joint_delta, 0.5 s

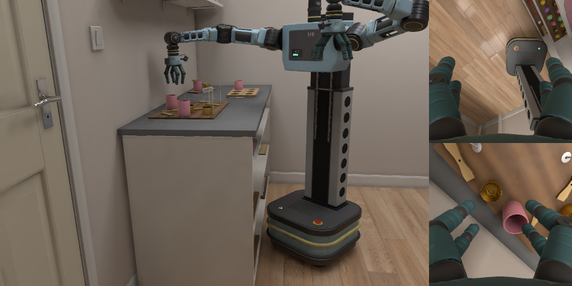R joints 112 65 -120 59 -77 87 81, 505 -547 966, -1 0 -100, 0 100 0, 63, tips 19 -40 131, 19 39 131, -19 39 131, -19 -40 131. L joints 144 75 -116 124 -64 104 -41, 351 290 1094, 0 0 -100, 0 -100 0, 112, tips 19 66 131, 19 -66 131, -19 -66 131, -19 66 131. Torso joints 672. Base. Camera 1624 1085 1171, -62 -74 -27, -76 65 -4

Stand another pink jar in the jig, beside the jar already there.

R502503500503499499500501t500499500i500500500m500501500r500500500 L501500500502501501501500 B528508541
